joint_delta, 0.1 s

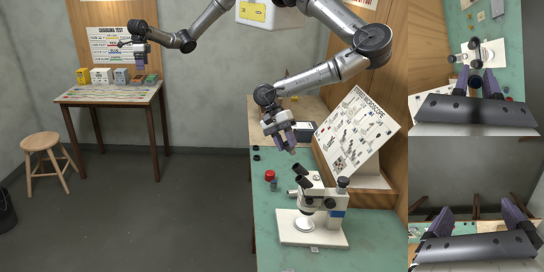R joints 35 25 -26 95 -141 114 51, 541 -253 1204, 1 0 -100, -39 -92 -1, 94. L joints -8 71 -32 114 27 -95 -105, 276 541 1098, -10 63 -77, 52 -63 -58, 28. Torso joints 668. Base. Camera 836 1172 1587, -34 -80 -49, -91 41 -3

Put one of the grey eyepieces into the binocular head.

L594461491373545506299473 B500500500
